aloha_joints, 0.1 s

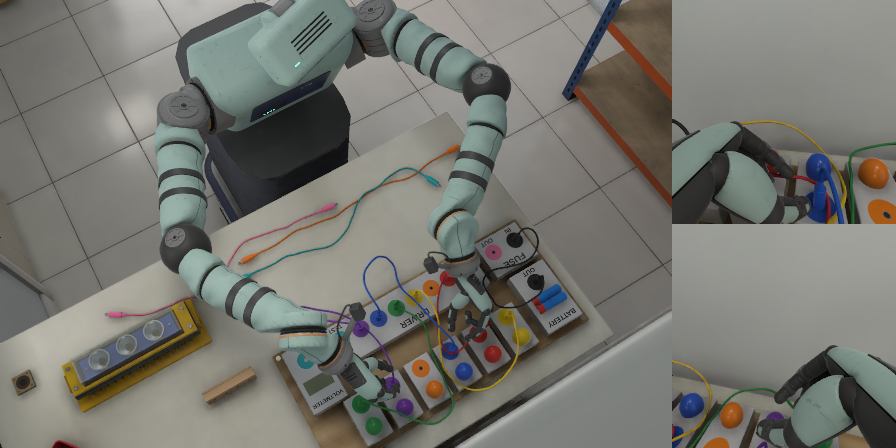R joints 112 52 -63 54 109 -64 68, 799 -141 988, 11 62 -78, 98 -17 0, 10, tips 13 23 105, 13 55 105, 6 36 63. L joints 124 45 -95 74 75 -52 134, 783 26 925, 36 -59 -72, -87 -50 -3, 11, tips 13 -22 104, 13 -56 105, 5 -37 64. Torso joints 83. Base. Camera 945 -320 2180, -34 19 -92, 50 86 -1
[2.161, 0.788, -1.657, 1.286, 1.316, -0.909, 2.343, 0.14, 0.013, -0.022, 0.104, 0.013, -0.056, 0.105, 0.005, -0.037, 0.064, 1.962, 0.910, -1.107, 0.947, 1.897, -1.112, 1.192, 0.13, 0.013, 0.023, 0.105, 0.013, 0.055, 0.105, 0.006, 0.036, 0.063, 0.083, 0.000, 0.000, 0.000]

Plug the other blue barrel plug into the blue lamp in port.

[2.186, 0.834, -1.645, 1.330, 1.355, -0.939, 2.328, 0.13, 0.013, -0.023, 0.104, 0.013, -0.056, 0.105, 0.005, -0.037, 0.064, 1.960, 0.908, -1.107, 0.944, 1.897, -1.111, 1.189, 0.13, 0.013, 0.023, 0.105, 0.013, 0.056, 0.105, 0.006, 0.036, 0.063, 0.083, 0.000, 0.000, 0.000]
